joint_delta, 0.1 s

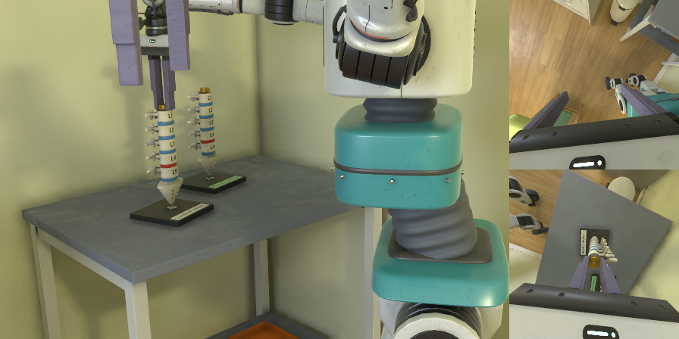R joints 100 32 -97 39 -83 96 -64, 618 -376 1040, 0 0 -100, 94 -34 0, 25. L joints 13 124 16 113 133 -101 28, 293 370 1210, 0 0 -100, 0 -100 0, 128. Torso joints 395. Base. Camera -28 1084 1287, 27 -93 -26, -96 -27 -4

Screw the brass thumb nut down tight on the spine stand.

R500500499498501500743475 L500501500500500500500500 B500500500
